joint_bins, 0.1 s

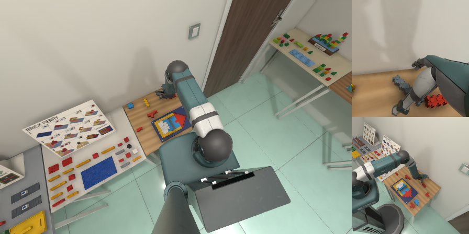R joints -6 81 83 -28 40, 680 101 52, 18 41 -90, 91 -41 0, 96, tips 15 -19 119, 21 113 120, 4 112 122. Torso joints 825. Base. Camera -2 157 994, 40 -11 -91, -27 -96 0

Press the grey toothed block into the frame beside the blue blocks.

127 127 125 138 113 255 128 128 128 128 128 128 128 128 128 128 128 128 128
